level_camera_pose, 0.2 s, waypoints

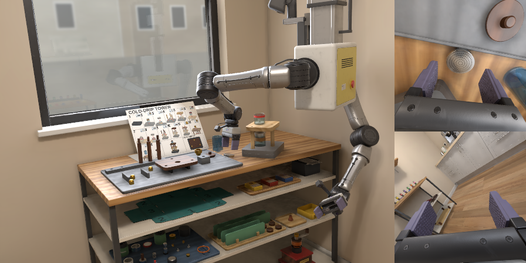R 497 662 1433, -56 -5 -82, -72 52 46, 94. L 139 485 1883, -14 99 -9, -50 0 87, 74. Base. Camera 1344, -1 21 98, 100 6 0
R624666608444495418428552546094 L535621721486599491450500587074 B500500500

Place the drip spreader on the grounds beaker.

R624665608 L534626720485599492450500587074
